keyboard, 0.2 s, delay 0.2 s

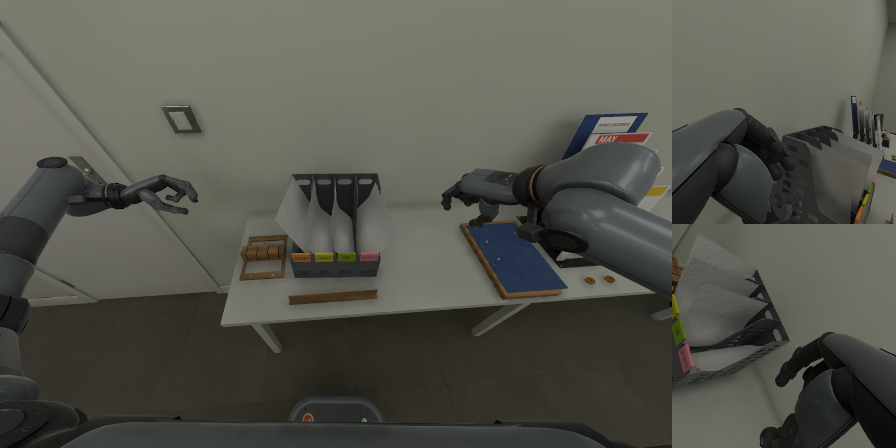R 274 344 345, 12 96 24, -57 -13 81, 28, tips 17 16 123, 26 77 125, 6 44 75, -13 40 67. L -401 411 444, 80 57 -17, -44 39 -81, 22, tips 16 -27 123, 25 -66 124, 6 -66 125, -13 -40 66. Base. Head 1 48. Camera 741, 0 74 67, 100 0 0

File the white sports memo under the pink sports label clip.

R> a2 s1
